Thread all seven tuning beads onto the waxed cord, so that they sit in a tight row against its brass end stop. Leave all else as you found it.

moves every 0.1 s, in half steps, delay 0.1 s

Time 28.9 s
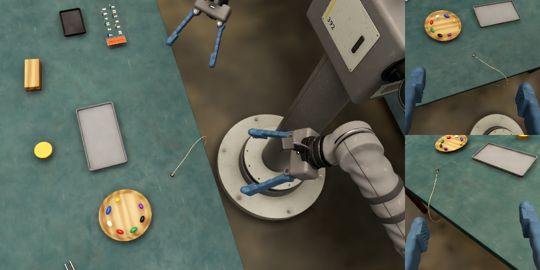C567 R515768423461555426412500547124e557728553 L548734331437577513515496599124e646721274

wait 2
R496496497498500500500
R491492492496502501500
R484486485491504503500
R479480478485504504500e493512491
R476474472481506503500e490512488
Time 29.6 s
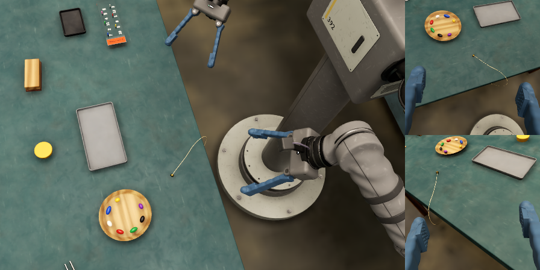C567 R514767421459552425412501548124e556729552 L548734331437577513515496599124e646721274

R473466467477504504500e488514486
R470460461473504506500e485520481
R469454454471504505500e483524479
R470448449466502507500e480528474
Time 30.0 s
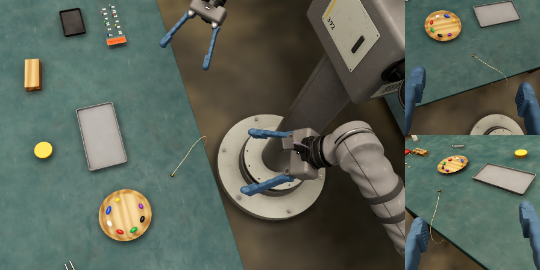C567 R509761415456541420414505550124e553732549 L548734331437577513515496599124e646721274

R473442443465500506500e478530470
R479438440463496506500e477532468
R488436435461492506500e476534464
R497436431461486506500e474534459
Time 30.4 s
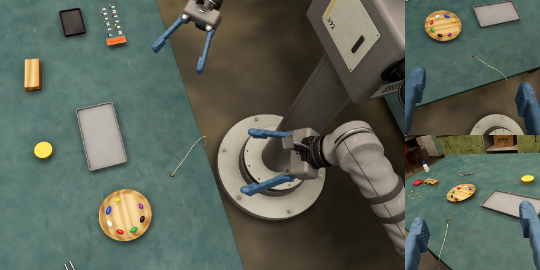C567 R504752406455523413413513548124e549737543 L548734331437577513515496599124e646721274

R508438428463482506500e471534455
R520442424465476504500e470534450
R533450422469472503500e468532446
R543460420473466502500e467532442
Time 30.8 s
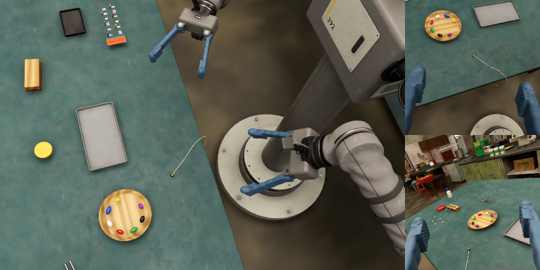C567 R506741394465502406408519535124e544742536 L548734331437577513515496599124e646721274

R554474418479462503500e466530438
R564488417488460502500
R570506418496458501500
R574520421504458503500e465518429
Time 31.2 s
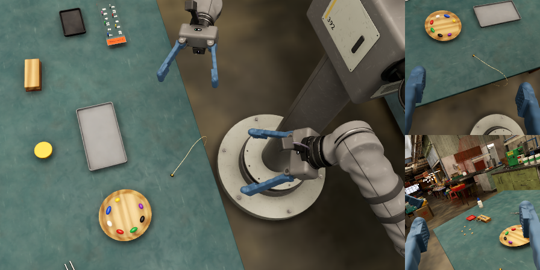C567 R515737380486491401403521512124e538747525 L548734331437577513515496599124e646721274

R573538423512458502500e465514427
R569554424522462502500e465510427
R562572429530466503500e465506426
R551584433536472504500e465500426
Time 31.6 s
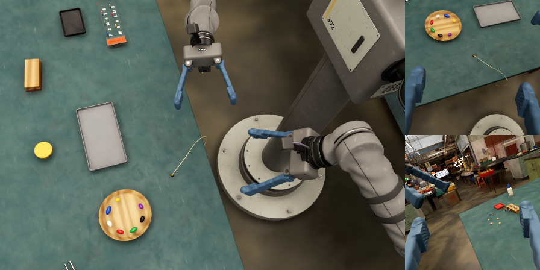C567 R527743367509498400403520491124e533750513 L548734331437577513515496599124e646721274

R538594439542478505500e467496426
R523598445546484505500e468492424
R508600451548490506500e469490426
R493600456547498508500e473488427
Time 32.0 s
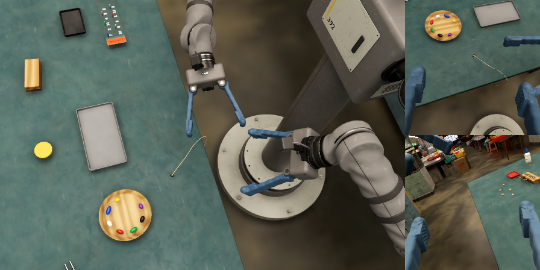C567 R534759356522521405404521483124e528750500 L548734331437577513515496599124e646721274

R480596460547506510500e475486429
R467588464547512512500e479484432
R456578471542518513500e480484434
R450568474538522514500e484484437
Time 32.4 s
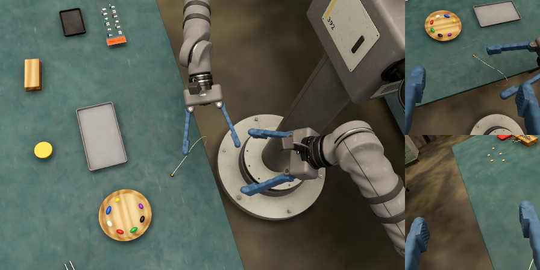C567 R530775350518546413403520491124e524748488 L548734331437577513515496599124e646721274

R445558479534524514500e487484441
R442548481530526513500
R440536482526528514500
R444526485522526514500
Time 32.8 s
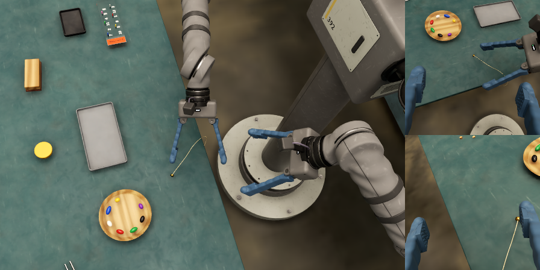C567 R522784346505561421401514505124e523746481 L548734331437577513515496599124e646721274

R447518487516526513500
R451510490512522512500
R459508491510520512500
R466504495509516509500
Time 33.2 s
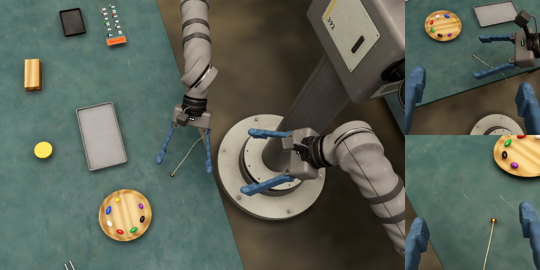C567 R512788344488569429403505522124e522743473 L548734331437577513515496599124e646721274

R474502496505514507500
R482500497
hold
R496500499502502502500
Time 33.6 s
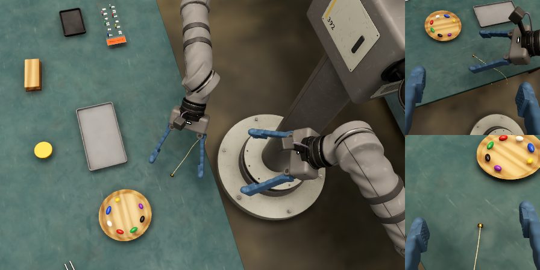C567 R508788343480571432404501529124e522743471 L548734331437577513515496599124e646721274

hold
hold
hold
R500506500500500500460 L493510493501504504460
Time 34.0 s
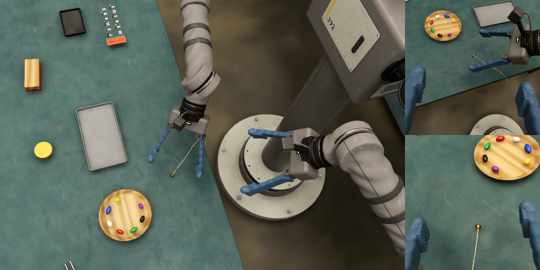C567 R508788343479571433404500529124e521743471 L548734331437577513515496599124e646721274

R500510498498500500460 L484520485502508511460
R500520498498500500460 L472538473503512517460
R500524500 L459554465504516523500
R500528500500502500500 L447570453506516527500
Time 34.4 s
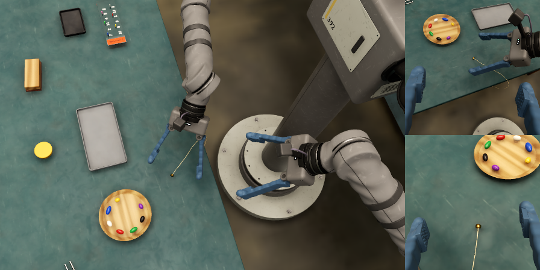C567 R508790343479571432404500529122e522744471 L545738329433573517520496598120e654722275

R500528500500502500460 L438582445505516529460
R500530500500502500460 L435590441507516532474
R500530500500502500460 L433594440507514532500
R500524500500500500460 L433598438507512532500
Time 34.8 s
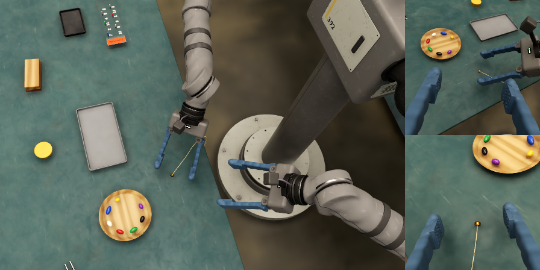C567 R508795343479571432405500530066e524747471 L535751320425560527531496595075e662726277

R500520498500500500470 L433598440507510532500
R500518500 L436598445507510534500
R500518500 L441592454509508534500
R500518500 L451582466509504534500
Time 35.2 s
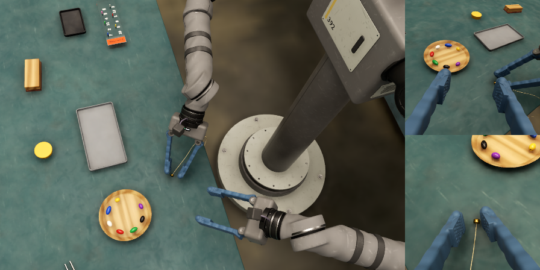C567 R508798343479571432405500530022e525749470 L524767311418545535538498592060e660742282

R500516500 L461570479509500532500
R500512500 L475552492508498526500
L486538500507498519500
L493520503
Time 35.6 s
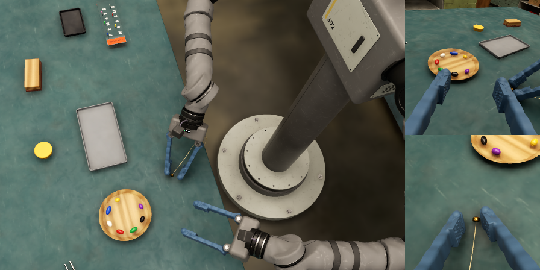C567 R508800343478570432405500530022e525750470 L518778307412528538540500592060e658759292

hold
hold
hold
hold
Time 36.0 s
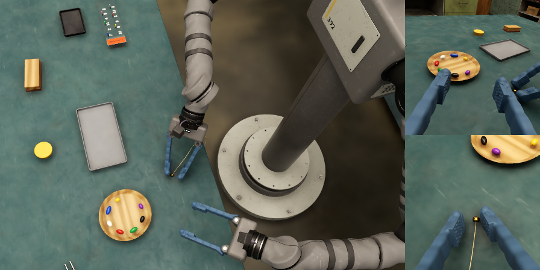C567 R508800343478570432405500530022e525750470 L517780308411525538539500592060e658761294

R500506500
R500506500500500500490
R500504500500500500490
R500504500500500500490
hold
R500504500500500500490
R500504500500500500487
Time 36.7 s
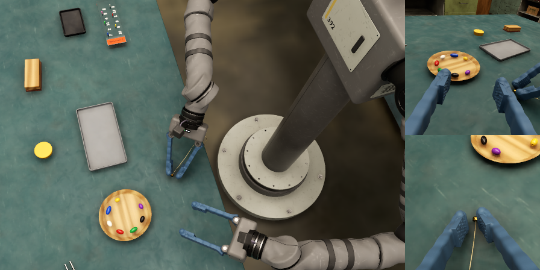C567 R508800343478570432405500530011e525750470 L517780308411525538539500592060e658761294

hold
hold
hold
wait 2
R500488500500498500500
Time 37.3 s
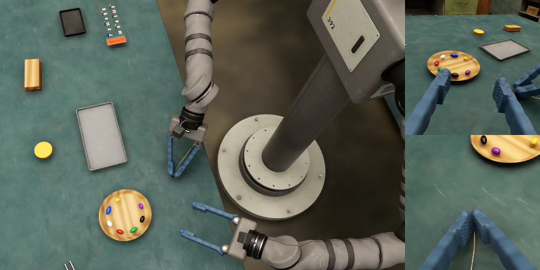C567 R508800343478570432405500530000e525750470 L517780308411525538539500592060e658761294

R500470502500496500500
R497442506498494500500
R496418510496492499500e472452520
R493396517496490501500
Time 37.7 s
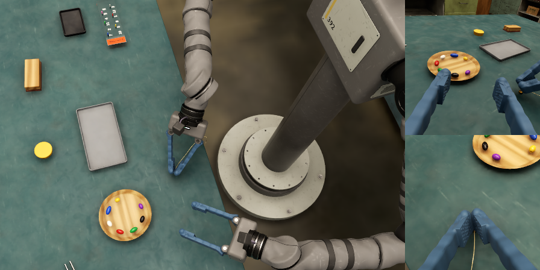C567 R508795344480570431404500528000e524748471 L517780308411525538539500592060e658761294

R490382527496488501500
R489374533496488499500
R486372538496488499500
R485372540496488499500
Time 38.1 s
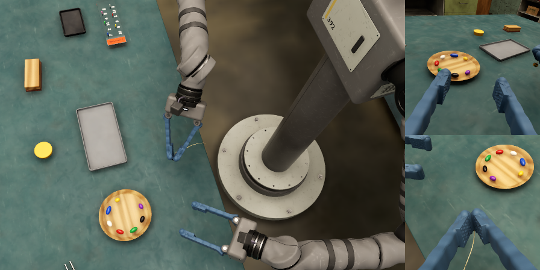C567 R506773349484568428402500522000e518735479 L517780308411525538539500592060e658761294

R485372544496488501500
R483372544496488501500
R485380542496488499500
R489414531 Le500484488
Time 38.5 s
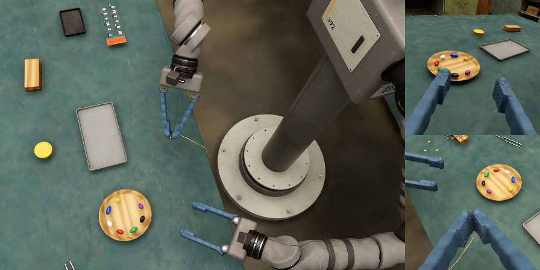C567 R503751356488566426401500515000e515723487 L517780308411525538539500592060e658761294

R495454517 Le501464472
Le500448462
Le499442459
Le496444463
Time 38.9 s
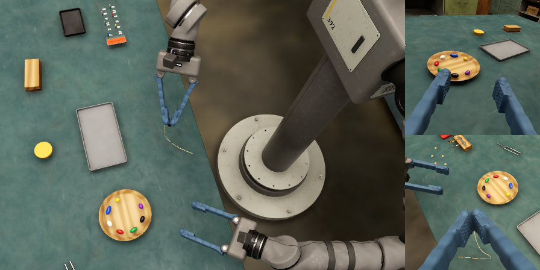C567 R503746358490566425401501513000e515720488 L517780308411525538539500592060e658757291

Le493448468
R497474508498498500500 L496502510500498502500e493464479
R493434521498494502500 L492506525502496502500e491484491
R486396534496490501500 L481510554501494504500
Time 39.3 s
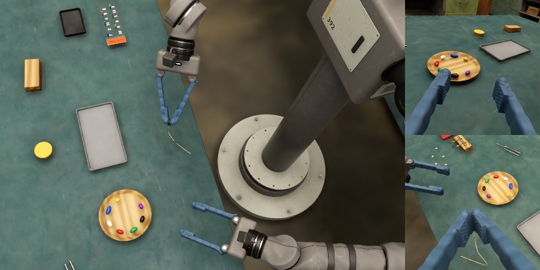C567 R502742359491565425401501512000e514719490 L516780309410524537538500592060e657748285

R485378540496490501500 L473512581501490506500
R486378536496488499500 L463516605501488506500
R491386529496488499500 L458516621503488509500
R493404521496488499500 L455516624503488509500e414498496
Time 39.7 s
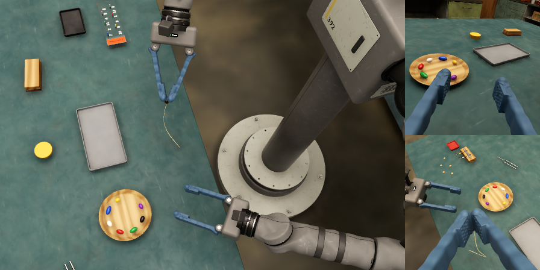C567 R500722365496563423400501506000e514709494 L511782325407520532533501595060e649748284

R496420513496488501500 L455516626501488508500e409516512
R497438508496490501500 L455516626501486506500
R499456504 L453518626501486506500
R500474502498496500500 L451516626501486506500
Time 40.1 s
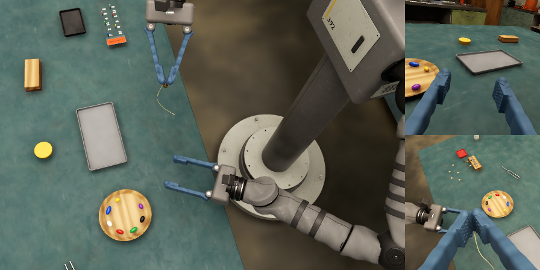C567 R499710367500562421400500500000e514704494 L503785346404515525525501597060e634753288

L449514627501486506500
L449512627501486506500
R500498500 L449512627501488506500
R504506501 L447510625501488506500
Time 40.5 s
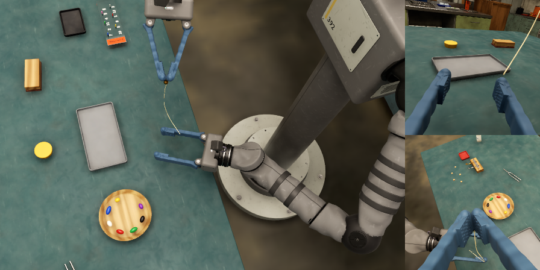C567 R499709367501561421400500499000e514704493 L494787367402511518518501598060e621766302

R510518504 L445508625501486508500
R517542507500498500500 L445506625501486508500
R522562512502496500500 L445504625501486508500
R523586518504494501500 L443504625501486506500e433538637
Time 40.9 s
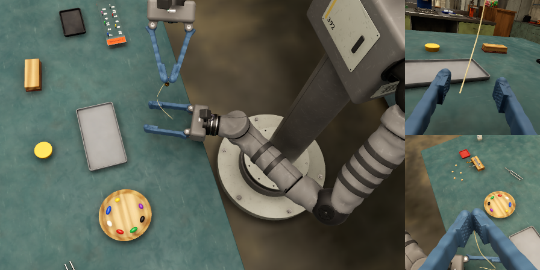C567 R501714368501561421400500498000e514707495 L485789388401507510510501599060e609777323

R524604526506492501500 L441502624503486507500
R519616535506492501500 L444502619503486507500
R511620544508490501500 L448502611503488507500
R504616553508490501500 L457500590501490506500
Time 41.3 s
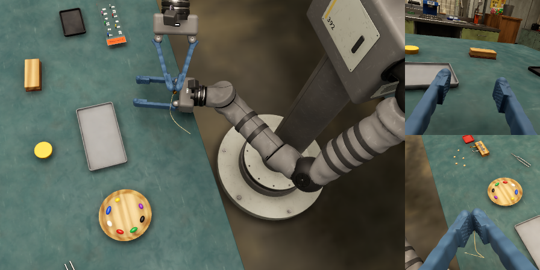C567 R505732373504564423400499494000e516715502 L475789408400502503503500600060e599781347

R498612564508490501500 L467500568499492504500
R490604575508490501500 L479500539500494502500
R484596585508490501500 L489500520
R477588593508490501500
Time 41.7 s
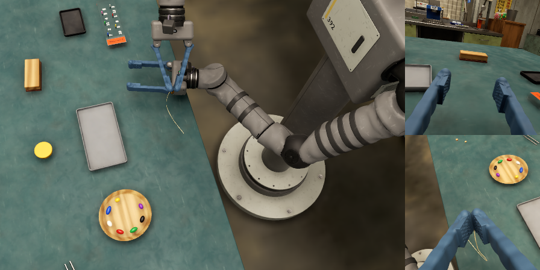C567 R503750385508567427401499488000e521722512 L471789417400500498498500600060e594780359

R474580599508490501500
R471572605510490502500
R469568606510490500500
R466562608510488500500
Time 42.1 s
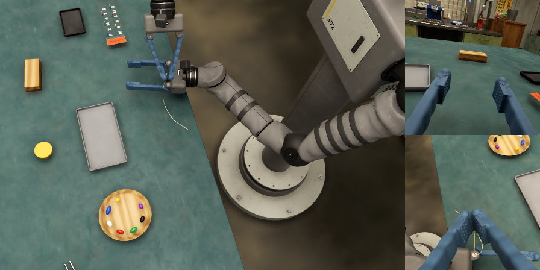C567 R499763402511571430402499482000e527724523 L471789417400500498498500600060e594780359

R464560610508488501500
R464556612508490501500
R464556612508490501500
R464556612508490501500
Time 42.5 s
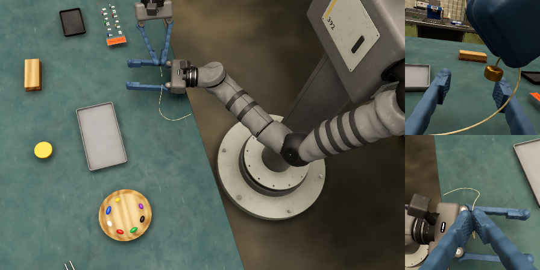C567 R494772418515573434403499477000e531724529 L471789417400500499499500600060e594780359

R464560610508490501500
R464564608508490501500
R465568606510490502500
R468574598508492501500
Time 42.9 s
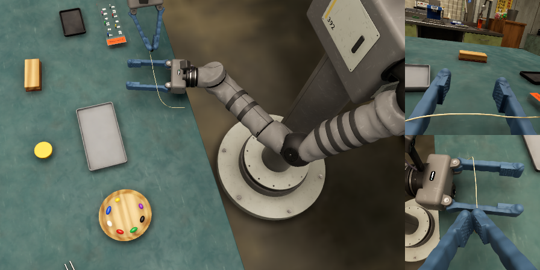C567 R487783439519577438404499470000e536724535 L471789417400500499499500600060e594780359

R469576590508494501500
R476572575
R480566560
R487552542502498500500
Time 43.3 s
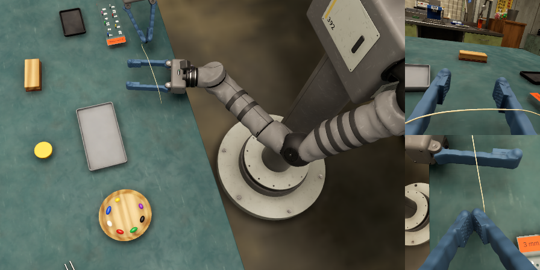C567 R483794451520578441405500468000e537725536 L471789417400500498498500600060e594780359

R490538527
R493524515
hold
hold
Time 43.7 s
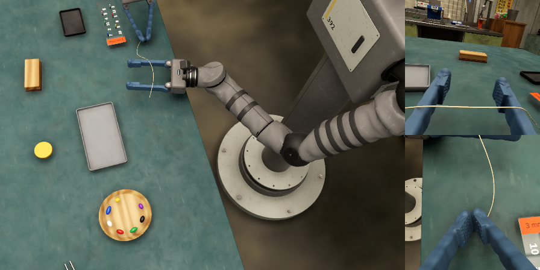C567 R481800456521578441406500467000e537728535 L471789417400500498498500600060e594780359

hold
hold
hold
hold
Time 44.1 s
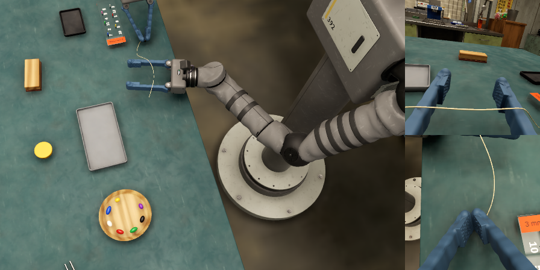C567 R481800456520579442406500467000e537728536 L471789417400500498498500600060e594780359

hold
hold
hold
hold
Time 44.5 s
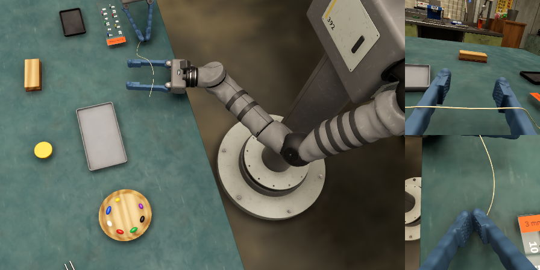C567 R481800456520579442406500467000e537728536 L471789417400500498498500600060e594780359

hold
hold
hold
hold
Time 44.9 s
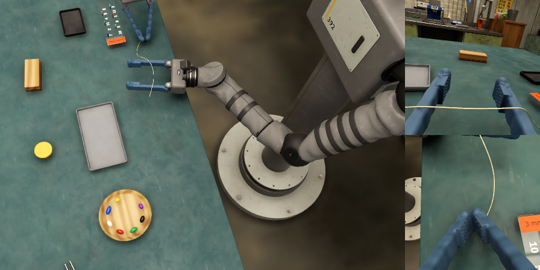C567 R481800456520579442406500467000e537728536 L471789417400500498498500600060e594780359

hold
hold
hold
hold
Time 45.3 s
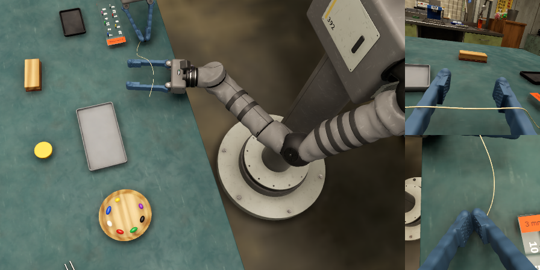C567 R481800456520579442406500467000e537728536 L471789417400500498498500600060e594780359

R500502500500500500514
hold
hold
hold
